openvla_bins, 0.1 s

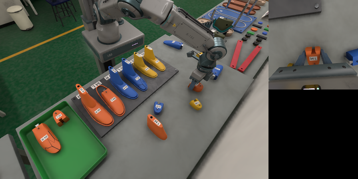R 316 -25 699, 1 59 81, 75 -54 38, 49. Base. Camera 563, -1 -59 -81

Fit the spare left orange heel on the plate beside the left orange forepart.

122 125 123 128 134 137 91 128 128 128
